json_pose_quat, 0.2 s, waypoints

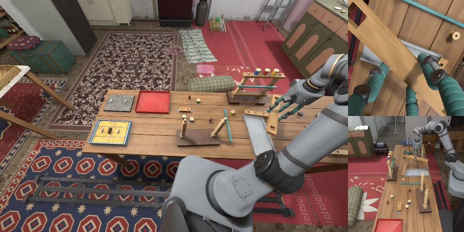R 524 -231 294, 1 0 -100, 18 98 0, 57. Base. Camera 4 190 854, 49 17 -86, 32 -95 0
{"arm": {"position": [0.524, -0.231, 0.294], "rotation": [0.004, 0.088, 0.996, -0.002], "gripper": 0.057}, "base": [0.000, 0.000, 0.000]}

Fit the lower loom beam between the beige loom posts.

{"arm": {"position": [0.497, -0.165, 0.334], "rotation": [0.002, -0.067, 0.998, 0.000], "gripper": 0.048}}
